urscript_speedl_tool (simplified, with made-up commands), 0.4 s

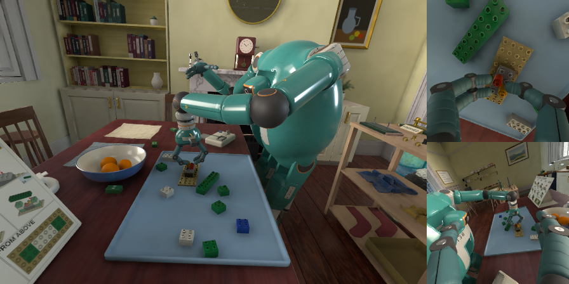R -55 52 1073, 13 11 -98, -95 28 -10, 126, tips 0 -75 146, 12 74 147, -12 74 147. L -64 366 688, 11 99 5, -94 12 -30, 19, tips 0 19 129, 12 -17 131, -12 -17 131. Base. Camera 427, 2 37 93, 100 -5 0

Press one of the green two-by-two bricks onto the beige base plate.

right: speedl(in_tool([0.000, 0.000, 0.000, 0.00, 0.00, 0.00]), a=5)
right: rq_move(0)
right: set_thumb([0.000, 0.000, 0.000])
right: set_index([0.000, 0.000, 0.000])
right: set_middle([0.000, 0.000, 0.000])
left: speedl(in_tool([0.049, -0.029, 0.004, -0.04, 0.00, 0.00]), a=5)
left: rq_move(201)
left: set_thumb([0.000, 0.018, 0.000])
left: set_index([0.000, -0.020, 0.000])
left: set_middle([0.000, -0.018, 0.000])
set_base([0.000, 0.000, 0.000])
